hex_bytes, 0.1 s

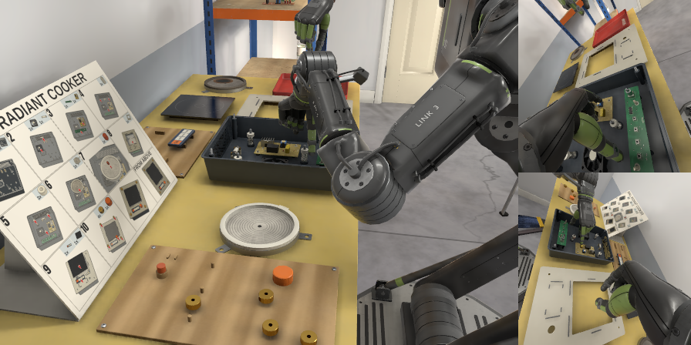R 148 310 1282, -1 100 -1, -68 -1 -74, 6, tips 15 32 125, 16 61 125, 6 43 74, -10 41 66, -22 39 59. L 100 443 982, 0 100 0, 22 0 -98, 72, tips 15 12 123, 15 -106 123, 7 -44 74, -10 -40 66, -21 -39 60. Base. Camera 506, 0 47 88, 100 0 0

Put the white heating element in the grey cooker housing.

82D8627D17E981B839D667FE7718037F48957FF8008008008008008008008008007F780A7738008008005A67F57758107FE88C81D800800800800800800800800800800800800
